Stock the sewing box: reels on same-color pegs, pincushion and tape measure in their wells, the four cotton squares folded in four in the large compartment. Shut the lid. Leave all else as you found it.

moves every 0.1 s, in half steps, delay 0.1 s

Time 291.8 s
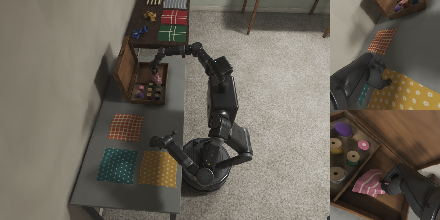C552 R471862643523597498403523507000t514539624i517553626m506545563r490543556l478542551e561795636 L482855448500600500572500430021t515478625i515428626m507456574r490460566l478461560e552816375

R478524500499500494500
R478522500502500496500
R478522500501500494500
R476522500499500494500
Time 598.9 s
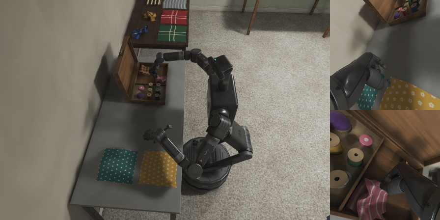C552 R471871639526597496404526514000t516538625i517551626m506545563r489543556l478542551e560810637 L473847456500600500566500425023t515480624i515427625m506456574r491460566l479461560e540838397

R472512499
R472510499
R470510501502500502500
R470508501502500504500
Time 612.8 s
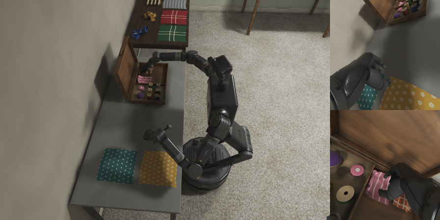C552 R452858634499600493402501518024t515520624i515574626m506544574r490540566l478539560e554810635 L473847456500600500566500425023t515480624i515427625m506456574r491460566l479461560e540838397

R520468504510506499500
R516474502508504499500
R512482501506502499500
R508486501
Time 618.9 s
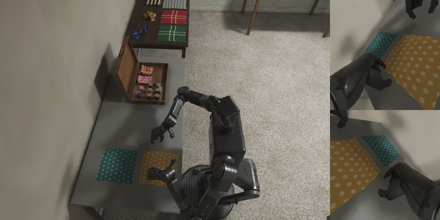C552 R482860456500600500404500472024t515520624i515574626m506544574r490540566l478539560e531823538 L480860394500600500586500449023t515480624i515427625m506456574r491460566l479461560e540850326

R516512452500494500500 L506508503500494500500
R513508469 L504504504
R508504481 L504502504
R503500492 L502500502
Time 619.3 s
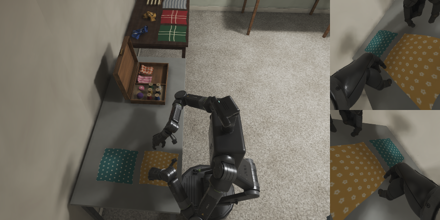C552 R485862448500600500405500470024t515520624i515574626m506544574r490540566l478539560e528827532 L481862395500600500587500451023t515480624i515427625m506456574r491460566l479461560e541851326

hold
R502498500
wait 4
R500500504
L500498500
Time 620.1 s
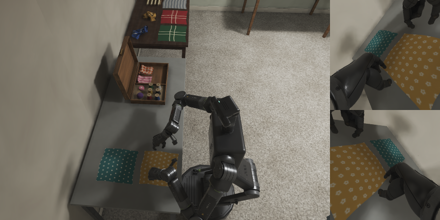C552 R485863448500600500405500470024t515520624i515574626m506544574r490540566l478539560e527827532 L481862395500600500587500451023t515480624i515427625m506456574r491460566l479461560e541851326

hold
R502498500
L502498500
hold
R502500500 L502500500500498500500
R502502500500502500500 L502504500500496500500
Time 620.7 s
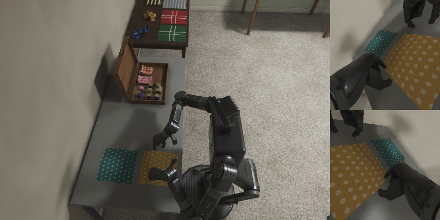C552 R485863448500600500405500470024t515520624i515574626m506544574r490540566l478539560e528827532 L481862395500600500587500451023t515480624i515427625m506456574r491460566l479461560e541851326

R504508500500506500500 L502508500500494500500
R506514499500508500500 L504514500500490500500
R508520497500512502500 L504520500498486500500
R508524497500514502500e501514492 L504524500498484500500
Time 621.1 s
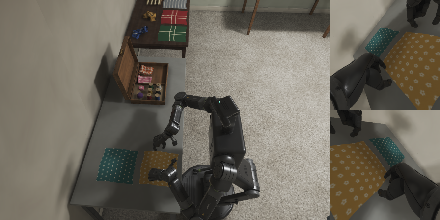C552 R486866448500600500403500475024t515520624i515574626m506544574r490540566l478539560e528829531 L481865395500600500590500457023t515480624i515427625m506456574r491460566l479461560e543853327

R510526499500516500500 L504528498500482500500
R508528499500516500500 L504528498500482500500
R508532497500516500500 L504532498500484500500
R506536497500512500500 L502536500500488500500
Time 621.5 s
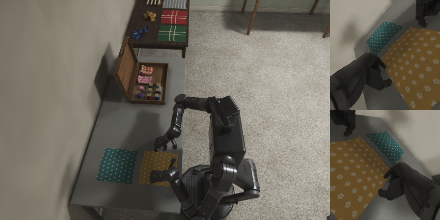C552 R487872447500600500401500486024t515520624i515574626m506544574r490540566l478539560e529833528 L482871394500600500595500469023t515480624i515427625m506456574r491460566l479461560e547856329

R504538500500508500500 L502538500500492500500
R502534500 L502536500
R502526500 L502528500
R502516500 L502518500
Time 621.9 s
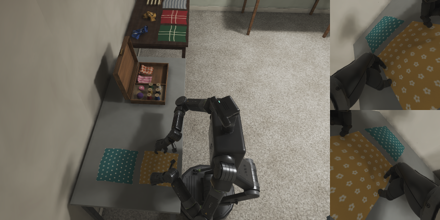C552 R487879447500600500401500490024t515520624i515574626m506544574r490540566l478539560e531837527 L482879394501600500596499472023t515480624i515427625m506456574r491460566l479461560e551858329

R502510502 L500508500
L500502500
hold
hold
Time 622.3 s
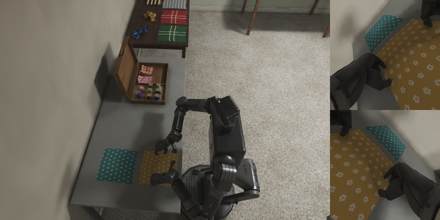C552 R488880447500600500401500490024t515520624i515574626m506544574r490540566l478539560e531837527 L482880394500600500596500472023t515480624i515427625m506456574r491460566l479461560e551858329

R500500500 L500500500
R500502500 L500502500
R500506500 L500504500
R500506500 L502504502
R502506500 L502504502
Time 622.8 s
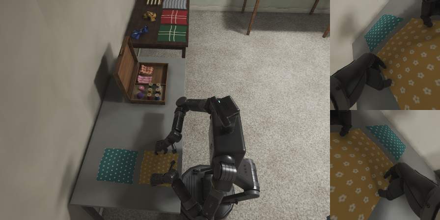C552 R487881447500600500401500490024t515520624i515574626m506544574r490540566l478539560e531838527 L482881394500600500596500472023t515480624i515427625m506456574r491460566l479461560e552858329

R502506500 L502504502
R502510500t500501500i500499500 L500506500
L500506500
R502508502t501501500
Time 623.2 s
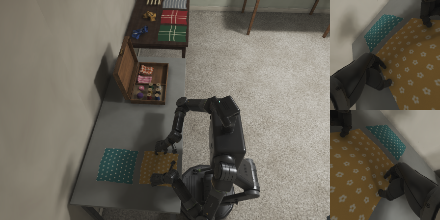C552 R488882447500600500401500489024t514520624i515574626m506544574r490540566l478539560e532838527 L482882394500600500596500472023t515480624i515427625m506456574r491460566l479461560e552858329

hold
R500506502 Li500499500
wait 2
Rt502501500
hold
Ri500498499
hold
Rt501503500i500496500 Lt500497500i500501500
Rt501504500 L500504500t500495500i500504500
Rt500504500i500497500 L500504500498500498500
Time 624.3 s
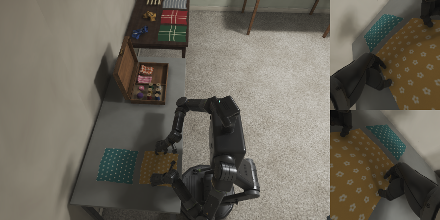C552 R488882447500600500401500489021t515521624i515571625m506544574r490540566l478539560e532838527 L482882394500600500596500472022t515478624i515428625m506456574r491460566l479461560e552858329

Rt500504500i500495500 Lt500495500i500504500
Rt500504500 L500502500t500496500i500504500
Rt500504500i500496500 L502502500500500498500t500496500i500504500
Rt500504500i500495500 Lt500496500i500505500
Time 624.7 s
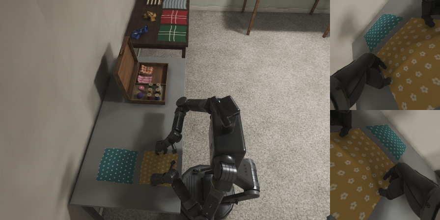C552 R487882447500600500401500489016t515524624i515567625m506544574r490540566l478539560e532838527 L482881394501600499596499472014t515472624i515431625m506456574r491460566l479461560e552858329

Rt500505500i500495500 Lt500496500i500505500
Ri500495500 L500504500t500496500i500505500
Rt500505500i500494500 Lt500496500i500505500
Rt501505500i501493500 Lt500496500i500506500
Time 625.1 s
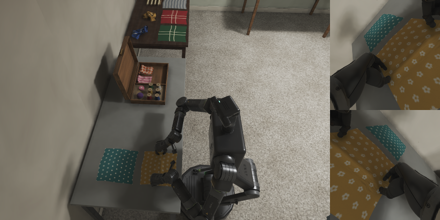C552 R487881447499600500401499489010t515528624i515563626m506544574r490540566l478539560e532838527 L482881394501600499596499472008t515468624i515435626m506456574r491460566l479461560e552858329

R502506502502500498500t500505500i501492500 Lt500496500i501506500
Rt500505500i501491499 Lt500496500i501507500
Rt500505500i501490499 Lt500495500i501507500
Rt500505500i501490498 Lt500495500i501508499
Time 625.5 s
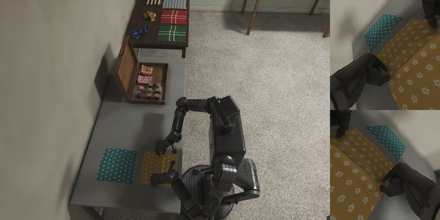C552 R487881447499600500401499489001t515534624i516557627m506544574r490540566l478539560e531838527 L482881394500600500596499472002t516465625i516439627m506456574r491460566l479461560e551858329

Rt500505500i501492498 Lt500495500i501508499
R504506502500500498500t500505500i501493498 Lt499494500i500504499
Rt500505500 Lt499493499
R500506502t500506500 Lt499493499
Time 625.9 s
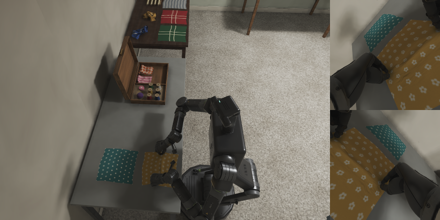C552 R488881447500600500401500489000t515539625i517551625m506544574r490540566l478539560e532838527 L482881394501600499596499472000t515458625i516444626m506456574r491460566l479461560e551858329

Rt500507499 Lt499494499
Rt500508499
Rt501508497i501495498 Lt500494497i501509497r500500499l500500499
Rt502518493i503484494m500500498r500500498l501501498 Lt502483492i504520492m501500497r500500497l500500497
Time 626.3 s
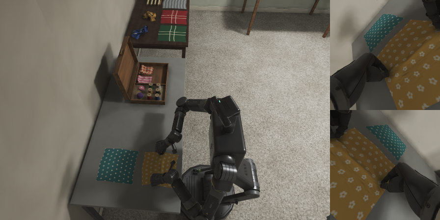C552 R488881447500600500401500489000t515541626i517552626m506544574r490540566l478539560e531838527 L482881394501600499596499472000t515456625i516443626m506456574r491460566l479461560e552858329

Rt503528487i505474487m500500497r500500497l501500497 Lt503474487i506529486
Rt504530485i506471484m500500497r500500497l501500497 Lt503474487i503528486m500500497r500500497l501500497
Rm500500497r500500497l501500497 Li500526486m500500497r500500497l501499498
Rt505529486m500500497r500500497 Lt507476488m500500497l501499498
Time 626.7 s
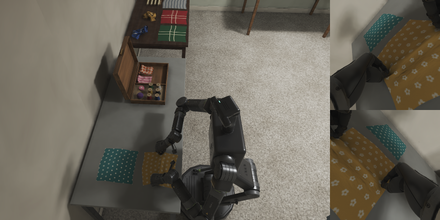C552 R488882447500600500401500489000t513543624i517550625m506544570r490540562l479539556e531838527 L482882394501600499596499472000t510453623i518449625m506456570r491460562l479460556e552858329

Rm500500497r500500497l500500498 Lm500500497r500500497l500500498
Rm500500497r500500497l500500498 Lm500500497l500500498
Rm500500497l500500498 Lm500500497r499500497l500500498
Rm500500497r500501498l500501498 Lm500500497l500499498
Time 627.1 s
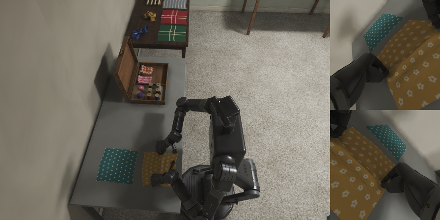C552 R488882447500600500401500489000t513543624i517550625m506544566r490540559l479539554e531838527 L482882394501600499596499472000t510453623i518449625m506456566r491460559l479460553e552858329

Rm500500497r500501498l500501498 Lm500500497r500499498l500499498
R500500500500500500500m500501498
Rm500501498r500501499l500501499 Lm500499498r500499499l500499499
Lr499499499
Rr499501499l500501499
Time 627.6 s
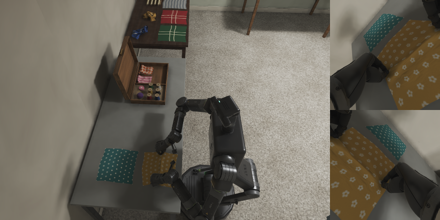C552 R488882447500600500401500489000t512543624i517550625m506545563r490542556l478541551e531838527 L482882394501600499596499472000t510453623i518449625m506455563r490459556l478458551e552858329

Ri506472485
R500500502t505521490i504479490m500500502r500501501l500500501 L502502500t508483492i503518490m500501501r500499501l500500501
R500502504t503500498i500500499m500499506r500500503 L502500500t506504499i500499498m500499504r500500504l501501504
Rt503482500i498522501m500498508r500498508l501498504 L502498500t506523502i498481501m500501509r500501508l501502506
R502500502t502478501i498523501m500500506l501498507 L500496500t505524502i498477501m500501509l501502506
R502496502502500498500t501479501i498527500m500500503r500500504 L500492502t502522501i498479501r500500504
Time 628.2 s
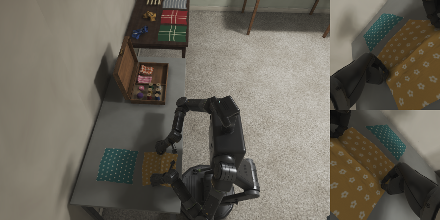C552 R488882447500600500401500489002t515534624i516558625m506543569r490540562l478540554e532838527 L482882394501600499596499472003t515465624i516439625m506456569r490460562l479460556e551858329

R500494502i499520498m500500502r500500502 L500490502t500512500i499486500m500500503r500500502l500501502
R498492500i500514498m500500502r500500502l500500502 L500488502t500505500i500496500r500500502
R500490500t500499500i501500500m500500503 L500488500i500501500m500500501l500500501
R502490502i500494501 L500488500
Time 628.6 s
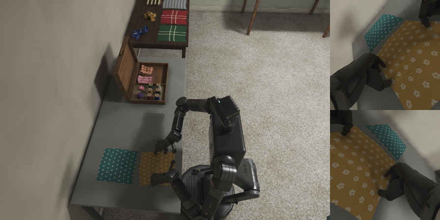C552 R488881447501600500401501489031t515518625i515583624m506544572r490540565l479539559e531837527 L482880394501600499596498472028t515482624i515422625m506456574r490460566l479461559e551858329

R502490502i500493501 L500488500
R502490502 L500490500
R500490500 L502490500
R500492500i500499500 L502490500
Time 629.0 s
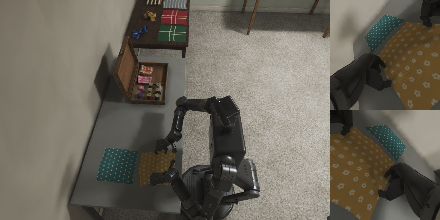C552 R488879448501600500401501489027t515518625i515576625m506544574r490540566l479539560e531837527 L482878394501600499596499472027t515482624i515424625m506456574r490460566l479461560e550858329

R500494500500500498500 L502490502
R502494502
L500494502
hold
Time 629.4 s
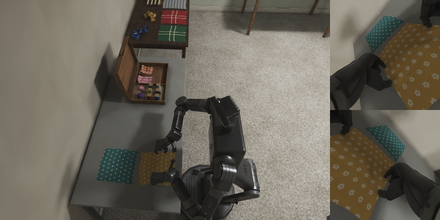C552 R488878448502600500401502489027t515518625i515576625m506544574r490540566l479539560e530836527 L482877394501600499596499472027t515482624i515424625m506456574r490460566l479461560e549857329

hold
hold
R500500500 L500500500502498500500
R496502500 L500502500
R492504499500500502500 L500506502500496502500
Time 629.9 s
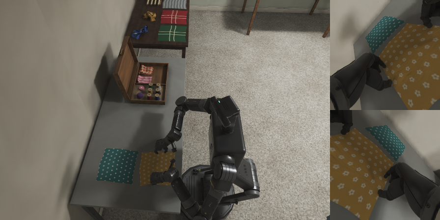C552 R488878448502600500401502489027t515518625i515575625m506544574r490540566l479539560e530836527 L482876394501600500596499473027t515482624i515424625m506456574r490460566l479461560e549857329

R488504499500498502500 L500508504500496502500
R486506499 L501510506500494502500
R484506500498496502500 L500512504500494502500
R484506500 L502512504500494500500
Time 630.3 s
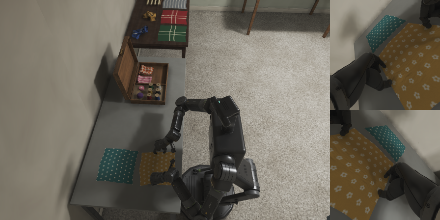C552 R485879447501600500401501488027t515518625i515575625m506544574r490540566l479539560e530837527 L482878395500600500597500476027t515482624i515424625m506456574r490460566l479461560e551859331

R488506499500498502500 L500508504500496500500
R492504499 L500504504500496502500
L500502502
R498498500
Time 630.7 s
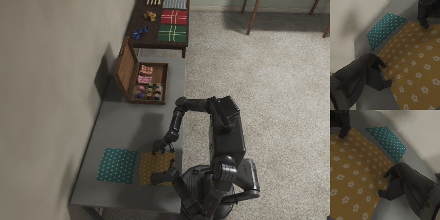C552 R483881447500600500401500487027t515518625i515575625m506544574r490540566l479539560e530837527 L482880395499600500598501479027t515482624i515424625m506456574r490460566l479461560e552860332

hold
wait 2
R500502502 L502502500
R500506502 L502504500
R502508502 L500506500
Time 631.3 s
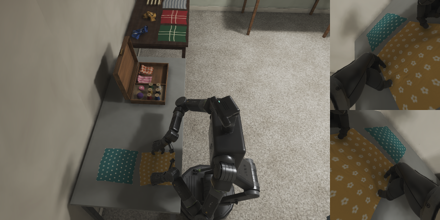C552 R482881447500600500401500487027t515518625i515575625m506544574r490540566l479539560e530837527 L482881395499600500598501479027t515482624i515424625m506456574r490460566l479461560e552860332

R502508500 L500508500
R500510500 L500508500
R500512500 L502510500
hold
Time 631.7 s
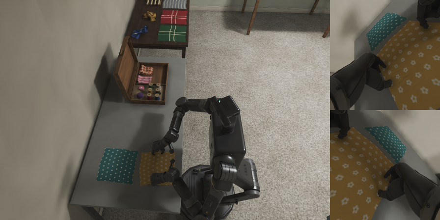C552 R482882447500600500401500487026t514518624i515575625m506544574r490540566l479539560e530837526 L482882395499600501598501479026t515481624i515424625m506456574r490460566l479461560e552860332

Rt501500500 L500508500
R500510502 Lt500501500
hold
R500508502
Rt502500500
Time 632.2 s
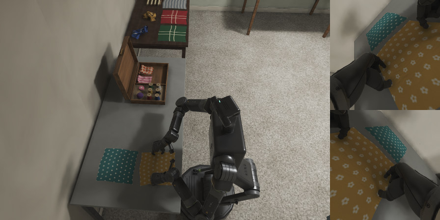C552 R482882447500600500401500487026t514518624i515575625m506544574r490540566l479539560e530837526 L482882395499600500598501479026t515482624i515425625m506456574r490460566l479461560e552860332

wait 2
Rt501504500i500496500
Lt501501501
R500510502500500500500
Rt501504500i500496500
R500508502i500496500
Ri500496500
Rt500504500i500495500
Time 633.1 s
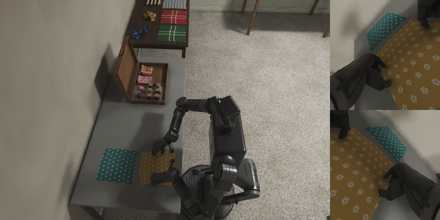C552 R482882447500600500401500487022t515521624i515571626m506544574r490540566l479539560e531837526 L482881395500600500598501479026t515482625i515424625m506456574r490460566l479461560e552860332

Rt500504500i500495500
Rt500504500i500494500
Rt500504500i500494500 L500508500500500500500
Rt500504500i500493499
Rt501504500i501492499
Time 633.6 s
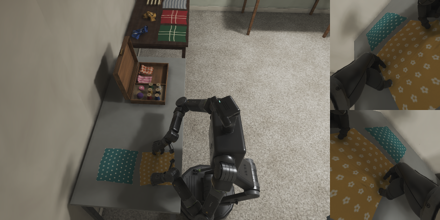C552 R482881447499600500401499487017t515525624i515569626m506544574r490540566l479539560e531837527 L482882395500600500598500479026t515482625i515424625m506456574r490460566l479461560e552860332

R502510502t501504500i501492499
hold
Rt500504500i500496500
R498508502i500496500
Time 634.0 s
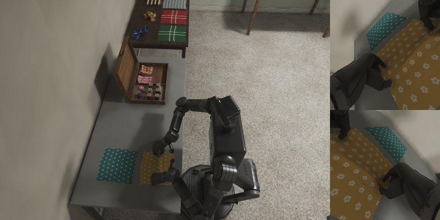C552 R483882447500600500401500487010t515527624i516561625m506544574r490540566l479539560e531837526 L482881395500600500598500479026t515482625i515424625m506456574r490460566l479461560e552860332

Rt500504500
Rt501505500i501495500
Rt501505500
Rt501506500i501496500
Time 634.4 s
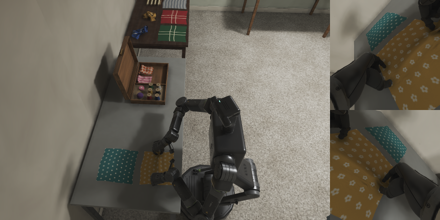C552 R483881447500600500401500487005t515530625i516556626m506544574r490540566l479539560e531837526 L482881395500600500598500479026t515482625i515424625m506456574r490460566l479461560e552860332

Rt500506500i500495500
R498508502t500501500i500495500
R498508502i501494499
Rt501505499i501497499
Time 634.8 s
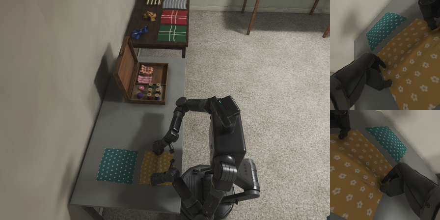C552 R482881447500600500401500487002t515531625i516553626m506544574r490540566l479539560e530837526 L482881395500600500598500479026t515482625i515424625m506456574r490460566l479461560e552860332

Rt501515496i502487495m500500499r500500499l500500499
Rt503526491i504478490m500500497r500500497l501500497
Rt504533487i506474486
Rm500500497r500500497l501501497
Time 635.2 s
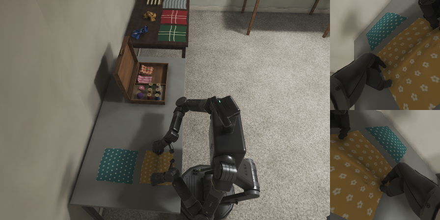C552 R483881447500600500401500487000t515534624i517549625m506544572r490540563l479539557e531837526 L482881395500600500598500479026t515482625i515424625m506456574r490460566l479461560e552860332

Ri506473485m500500497r500500497l501500497 Lt501502500
Rm500500497l500500498
Rm500500497r500500497l500500498
R498508502m500500497l500500498
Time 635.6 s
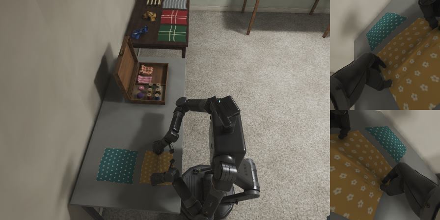C552 R483881447500600500401500487000t514536625i517550625m506544569r490540561l479539555e531837526 L482882395500600500598500479027t515482624i515424625m506456574r490460566l479461560e552860332

Ri506471484m500500497r500501497l500501498 Lt500501500
Rm500500497l500501498
Rm500500497
Rm500501498r500501499l500501499
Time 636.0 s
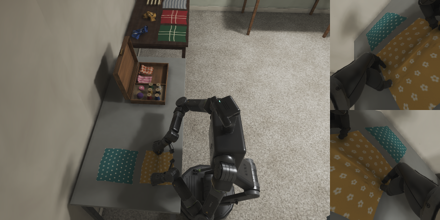C552 R483881447500600500401500487000t514536625i517550625m506544565r490541558l479540552e531837526 L482882395500600501598501479027t515482624i515424625m506456574r490460566l479461560e552860332

Rl500501499
Rm500501499
Rr499501499
hold
Rr500501499
Lt501501501
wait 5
L500508500500500498500
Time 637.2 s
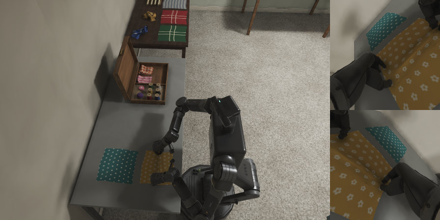C552 R483881447500600500401500487000t514536625i517550625m506545563r490543556l478542551e531837526 L482881395500600500598500479026t515482625i515424625m506456574r490460566l479461560e552860332

hold
hold
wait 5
Lt500495500i500504500
hold
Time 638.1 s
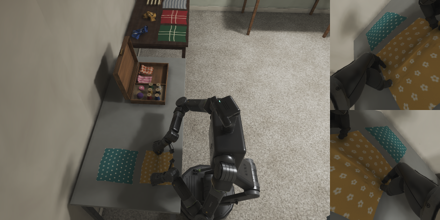C552 R483881447500600500401500487000t514536625i517550625m506545563r490543556l478542551e531837526 L482882395500600500598500479026t515481625i515425625m506456574r490460566l479461560e552860332

Lt500495500i500505500
L500506500t500494499i500504500
Li500505500
Lt500495500i500505500
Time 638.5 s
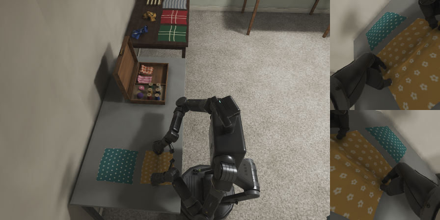C552 R483881447500600500401500487000t514536625i517550625m506545563r490543556l478542551e531837526 L482882395500600501598500479018t515476624i515429625m506456574r490460566l479461560e552860332

Lt500497500i500505500
Lt500497500i500505500
L500508500t500496500i500505500
Lt500496500i500505500
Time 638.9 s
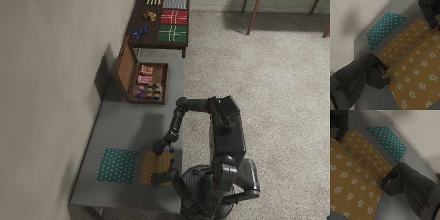C552 R482881447500600500401500487000t514536625i517550625m506545563r490543556l478542551e531837526 L482882395500600501598500479013t515473624i515434626m506456574r490460566l479461560e552860332

Lt500496500i500506500
L502508500t500496500i501506500
Lt500496500i501507500
Lt500496500i501507500
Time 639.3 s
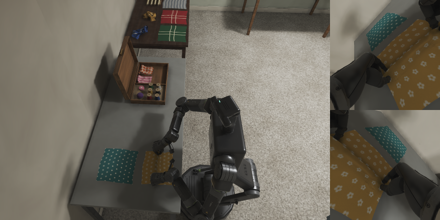C552 R482881447500600500401500487000t514536625i517550625m506545563r490543556l478542551e531837526 L482881395499600501598501479005t515468624i516440626m506456574r490460566l479461560e552860332

Lt500495500i501508499
Lt500495500i501508499
L502508500t500495500i501507499
Lt500495500i501506499
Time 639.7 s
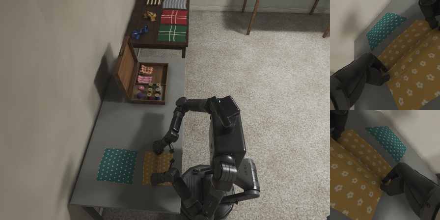C552 R483881447500600500401500487000t514536625i517550625m506545563r490543556l478542551e531837526 L482881395500600501598500479000t515464625i516446626m506456574r490460566l479461560e552860332

Lt500494500i501507498
Lt500498499i500503499
Lt501487495i502514495m500500499r500500498l500500499
Lt503476490i505524489m500500497r500500497l501500497
